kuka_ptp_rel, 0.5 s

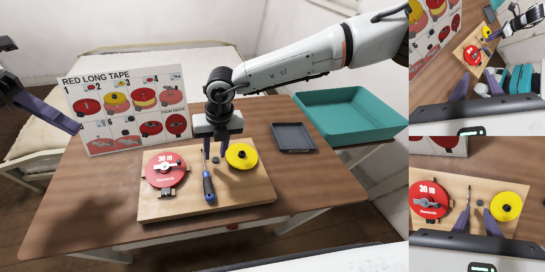R joints 107 21 -122 99 -77 62 -110, 447 -88 888, 1 1 -100, 1 -100 -1, 40. L joints 67 51 -46 69 115 -110 -9, 470 272 1042, -24 -66 -71, -47 -55 68, 46. Torso joints 383. Base. Head -8 50. Camera 146 -11 1347, 64 -9 -77, -14 -99 0

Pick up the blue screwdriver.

R: PTP_REL {A1 2.71, A2 -4.01, A3 0.79, A4 7.00, A5 -0.52, A6 -1.00, A7 10.28}
L: PTP_REL {A1 -0.08, A2 -0.04, A3 -0.04, A4 -0.01, A5 -0.06, A6 0.09, A7 -0.06}
SET_torso({t1 1.0})
